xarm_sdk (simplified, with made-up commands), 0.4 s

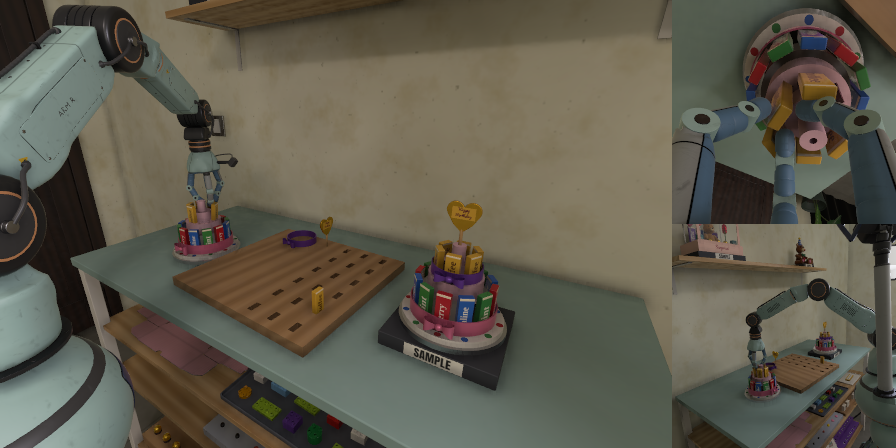R 537 306 1008, 3 1 -100, -100 -4 -3, 24, tips 0 -21 147, 16 11 146, -17 11 146. Base. Camera -73 -555 1286, 79 51 -34, 55 -84 0
arm.set_servo_cartesian([537.5, 306.4, 1008.0, -178.1, 0.3, -87.8])
arm.set_gripper_position(145)
arm.move_thumb(0.0, -21.1, 146.7)
arm.move_index(16.5, 10.6, 146.1)
arm.move_middle(-16.8, 10.5, 145.8)
base.move(0.0, 0.0, 0.0)

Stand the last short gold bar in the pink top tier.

arm.set_servo_cartesian([531.4, 282.4, 1056.9, -178.0, 0.3, -92.1])
arm.set_gripper_position(212)
arm.move_thumb(0.0, -24.9, 146.7)
arm.move_index(23.5, 13.6, 147.1)
arm.move_middle(-21.4, 12.9, 146.5)
